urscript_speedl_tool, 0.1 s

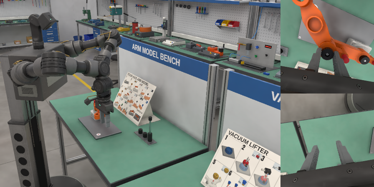R -184 657 1289, 0 100 0, -58 0 81, 44. L -243 728 1711, 0 100 0, -62 0 78, 29. Base. Camera 907, 0 36 93, 100 0 0

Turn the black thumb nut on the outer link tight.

speedl(in_tool([0.000, 0.000, 0.000, 0.00, 0.00, 0.00]), a=5) # right
rq_move(153) # right
speedl(in_tool([-0.002, -0.005, 0.001, -0.06, -0.03, 2.05]), a=5) # left
rq_move(255) # left
set_base([0.000, 0.000, 0.00])
